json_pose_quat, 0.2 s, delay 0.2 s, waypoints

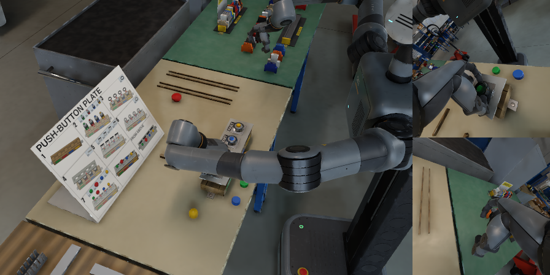R 440 -430 153, 1 -1 -100, 57 -82 1, 29, tips 17 15 108, 27 77 109, 6 44 75, -13 40 66. L 537 165 67, -1 -1 -100, 79 61 -1, 20, tips 17 -21 108, 26 -70 109, 6 -44 68, -13 -40 60. Base. Camera 456 949 991, 10 -70 -71, -99 -14 0
{"right": {"position": [0.440, -0.430, 0.153], "rotation": [0.005, 0.955, 0.298, 0.004], "gripper": 0.029, "thumb": [0.017, 0.015, 0.108], "index": [0.027, 0.077, 0.109], "middle": [0.006, 0.044, 0.075], "ring": [-0.013, 0.040, 0.066]}, "left": {"position": [0.537, 0.165, 0.067], "rotation": [0.000, -0.442, -0.897, 0.007], "gripper": 0.020, "thumb": [0.017, -0.021, 0.108], "index": [0.026, -0.070, 0.109], "middle": [0.006, -0.044, 0.068], "ring": [-0.013, -0.040, 0.060]}, "base": [0.000, 0.000, 0.000]}

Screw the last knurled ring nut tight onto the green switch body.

{"right": {"position": [0.441, -0.431, 0.153], "rotation": [0.004, 0.955, 0.298, 0.004], "thumb": [0.016, 0.015, 0.108], "index": [0.026, 0.078, 0.109], "middle": [0.006, 0.043, 0.075]}, "left": {"position": [0.533, 0.164, 0.067], "rotation": [0.009, -0.792, -0.611, 0.001], "gripper": 0.005, "thumb": [0.018, -0.031, 0.105], "index": [0.025, -0.060, 0.105], "middle": [0.006, -0.044, 0.064], "ring": [-0.013, -0.041, 0.057]}}
